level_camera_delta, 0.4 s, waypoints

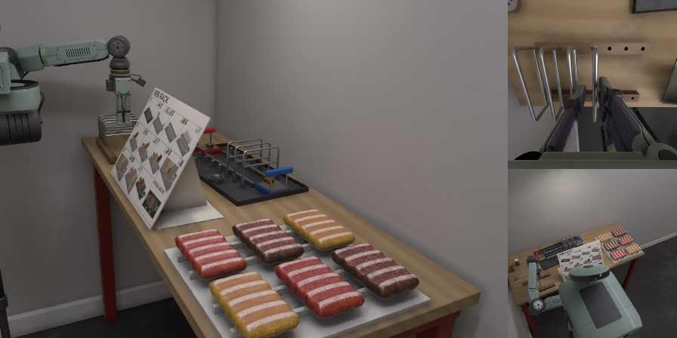R -441 394 1568, 0 100 0, 47 1 -88, 20. Base. Camera 505, 2 34 94, 100 -5 0

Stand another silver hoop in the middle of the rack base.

R500510500500500500500 B500500500
